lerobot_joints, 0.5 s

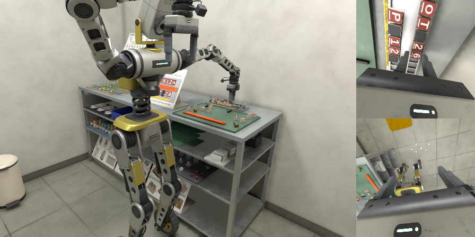R joints 148 39 -115 99 -45 99 -126, 365 -172 1268, 0 0 -100, 0 -100 0, 110. L joints 28 100 -92 45 -31 59 107, 96 767 903, 0 0 -100, -1 100 0, 34. Torso joints 463. Base. Camera 839 -754 1326, -60 73 -34, 76 64 2
{"right_j1.pos": 147.9, "right_j2.pos": 38.5, "right_j3.pos": -114.7, "right_j4.pos": 99.1, "right_j5.pos": -45.4, "right_j6.pos": 98.5, "right_j7.pos": -125.9, "right_grip.pos": 100, "left_j1.pos": 28.0, "left_j2.pos": 100.4, "left_j3.pos": -92.3, "left_j4.pos": 45.4, "left_j5.pos": -30.7, "left_j6.pos": 58.5, "left_j7.pos": 107.2, "left_grip.pos": 31, "t1.pos": 463.3, "forward.pos": 0.0, "left.pos": 0.0, "turn_left.pos": 0.0}

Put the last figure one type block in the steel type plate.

{"right_j1.pos": 147.8, "right_j2.pos": 38.5, "right_j3.pos": -114.7, "right_j4.pos": 99.2, "right_j5.pos": -45.4, "right_j6.pos": 98.4, "right_j7.pos": -125.9, "right_grip.pos": 100, "left_j1.pos": 29.9, "left_j2.pos": 115.4, "left_j3.pos": -79.9, "left_j4.pos": 78.8, "left_j5.pos": -51.5, "left_j6.pos": 53.3, "left_j7.pos": 91.6, "left_grip.pos": 33, "t1.pos": 464.0, "forward.pos": -0.1, "left.pos": 0.0, "turn_left.pos": 0.0}
